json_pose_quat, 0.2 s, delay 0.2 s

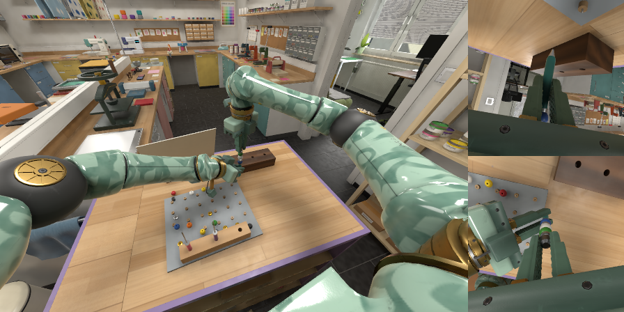R 522 -244 216, -1 0 -100, 35 -94 0, 13. L 521 -241 113, 27 -77 -58, 94 34 0, 10. Base. Head -25 41. Camera 136 -36 551, 69 -32 -65, -43 -90 0
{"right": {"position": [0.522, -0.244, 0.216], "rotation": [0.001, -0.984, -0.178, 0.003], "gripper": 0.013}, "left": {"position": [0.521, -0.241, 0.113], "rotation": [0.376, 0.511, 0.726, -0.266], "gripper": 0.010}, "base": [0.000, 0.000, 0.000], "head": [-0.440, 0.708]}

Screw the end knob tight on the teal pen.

{"right": {"rotation": [0.002, -0.967, 0.255, 0.003], "gripper": 0.000}, "left": {"position": [0.520, -0.241, 0.113], "rotation": [0.378, 0.511, 0.725, -0.266], "gripper": 0.000}}
